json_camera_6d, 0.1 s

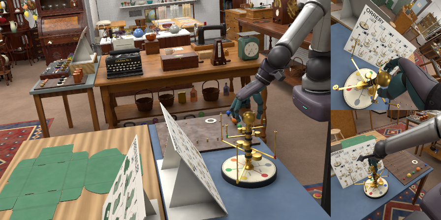R 301 25 1236, 11 92 37, -99 10 3, 57, tips 15 10 124, 23 83 125, 6 83 125, -10 40 66, -21 39 59. Base. Camera 736, -9 -93 -36
{"arm": {"position": [0.301, 0.025, 1.236], "rotation": [0.007, 0.369, -0.929, -0.994, 0.104, 0.034], "gripper": 0.057, "thumb": [0.015, 0.010, 0.124], "index": [0.023, 0.083, 0.125], "middle": [0.006, 0.083, 0.125], "ring": [-0.010, 0.040, 0.066], "little": [-0.021, 0.039, 0.059]}, "base": [0.000, 0.000, 0.000]}

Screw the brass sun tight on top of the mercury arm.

{"arm": {"position": [0.300, 0.024, 1.235], "rotation": [0.421, 0.294, -0.858, -0.902, 0.239, -0.360], "gripper": 0.057, "thumb": [0.015, 0.010, 0.124], "index": [0.023, 0.083, 0.125], "middle": [0.006, 0.084, 0.125], "ring": [-0.010, 0.041, 0.065], "little": [-0.021, 0.039, 0.059]}, "base": [0.000, 0.000, 0.000]}
